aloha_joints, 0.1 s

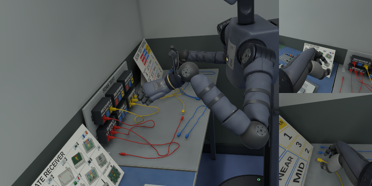R joints -19 40 35 88 -1 -60 116, 348 -758 84, 59 -31 -74, -47 -88 0, 14, tips 14 26 124, 15 67 125, 7 43 74, -10 40 66, -22 39 59. L joints 27 55 -1 128 51 -75 70, 534 275 384, 41 -52 -75, -89 -40 -21, 11, tips 15 -29 124, 15 -65 126, 6 -44 74, -10 -40 66, -21 -39 60. Torso joints 757. Base. Camera 474 1423 953, 6 -90 -43, -99 1 -15
[0.465, 0.956, -0.019, 2.240, 0.891, -1.313, 1.216, 0.11, 0.015, -0.029, 0.124, 0.015, -0.065, 0.126, 0.006, -0.044, 0.074, -0.010, -0.040, 0.066, -0.021, -0.039, 0.060, -0.340, 0.692, 0.609, 1.538, -0.018, -1.045, 2.032, 0.14, 0.014, 0.026, 0.124, 0.015, 0.067, 0.125, 0.007, 0.043, 0.074, -0.010, 0.040, 0.066, -0.022, 0.039, 0.059, 0.757, 0.000, 0.000, 0.000]

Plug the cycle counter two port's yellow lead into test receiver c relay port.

[0.460, 0.956, -0.018, 2.240, 0.889, -1.310, 1.215, 0.11, 0.015, -0.028, 0.124, 0.015, -0.065, 0.126, 0.006, -0.043, 0.074, -0.010, -0.040, 0.066, -0.021, -0.039, 0.060, -0.322, 0.689, 0.597, 1.431, -0.035, -0.950, 2.041, 0.14, 0.014, 0.026, 0.124, 0.015, 0.067, 0.125, 0.007, 0.044, 0.073, -0.010, 0.041, 0.065, -0.021, 0.039, 0.059, 0.758, 0.000, 0.000, 0.000]
